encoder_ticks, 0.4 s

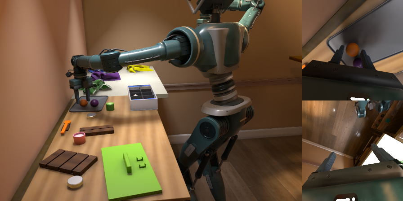R joints -1 121 29 125 -49 92 -136, 296 -293 1160, 0 0 -100, 0 100 0, 110. L joints 73 64 -79 70 -96 84 8, 495 492 893, 0 0 -100, 5 -100 0, 51. Torso joints 400. Base. Camera -722 1138 1332, 69 -65 -32, -69 -72 -2
2038,3423,2380,3466,1488,3099,501,110,2881,2780,1152,2847,960,3003,2143,51,400,0,0,2048

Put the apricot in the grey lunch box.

2038,3423,2380,3466,1488,3099,501,110,2881,2780,1152,2847,960,3003,2143,45,400,0,0,2048
